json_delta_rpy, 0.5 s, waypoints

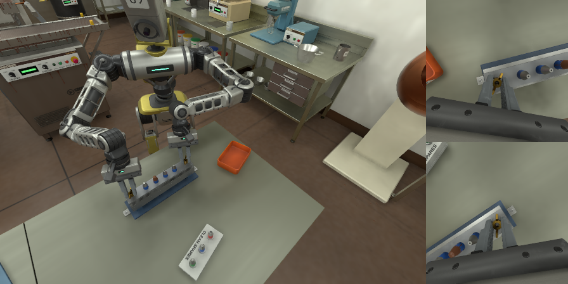R 565 -199 104, 34 1 -94, 2 -100 0, 16. L 478 17 104, 34 -2 -94, -8 -100 0, 16. Base. Camera 975 -59 741, -64 24 -73, 32 95 4

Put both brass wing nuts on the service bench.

{"right": {"position": {"x": 0.3, "y": 0.0, "z": 3.4}, "rotation": {"roll": 0.0, "pitch": 0.0, "yaw": 9.6}, "grip": 0.08}, "left": {"position": {"x": 0.0, "y": -0.7, "z": 3.4}, "rotation": {"roll": 0.0, "pitch": 0.0, "yaw": 9.8}, "grip": 0.08}, "base": {"forward": -0.2, "left": 0.0, "turn_left": 0.0}}
